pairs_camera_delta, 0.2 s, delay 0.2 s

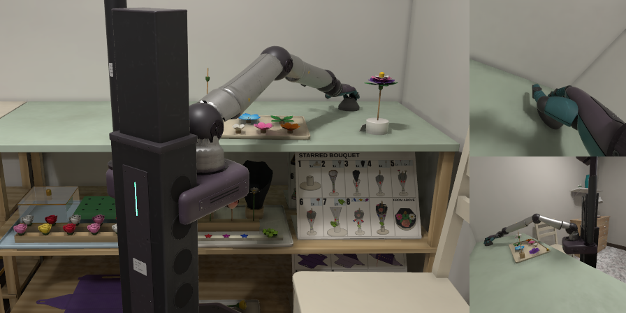R 412 -187 2014, 26 73 63, 53 -65 54, 22, tips 73 71 89, 21 104 124, 4 112 125, -13 107 121, -29 103 103. Base. Camera 1243, 1 -95 -31

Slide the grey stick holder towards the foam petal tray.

position x=+3 y=+1 z=+4 rotation rx=-0.1 ry=+0.0 rz=+0.0 grip=-7 thumb thumb_x=+0 thumb_y=+0 thumb_z=+0 index index_x=-2 index_y=-12 index_z=+3 middle middle_x=+0 middle_y=-2 middle_z=+0 ring ring_x=+3 ring_y=-15 ring_z=+3 little little_x=+1 little_y=+1 little_z=-1 | base forward=+0 left=+0 turn_left=+0.0
